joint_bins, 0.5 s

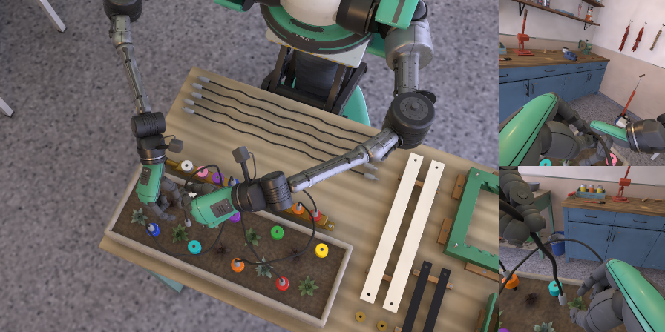R joints 117 46 -111 91 80 -35 74, 664 -121 166, 12 53 -84, 99 -16 4, 10, tips 15 29 124, 15 64 126, 7 44 74, -10 40 67, -21 40 59. L joints 109 24 -89 64 132 -42 18, 644 -73 304, -23 -75 -63, -91 39 -14, 0, tips 18 -39 125, 21 -52 126, 6 -45 63, -10 -43 56, -22 -42 51. Torso joints 206. Base. Camera 903 270 1413, -31 -20 -93, -40 92 -7

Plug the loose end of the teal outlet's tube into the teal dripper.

125 112 129 121 117 126 142 26 128 128 128 128 128 128 128 128 128 128 128 128 128 128 128 128 128 128 128 128 128 128 0 128 128 128 128 128 128 128 128 128 128 128 128 128 128 128 128 128 128 128
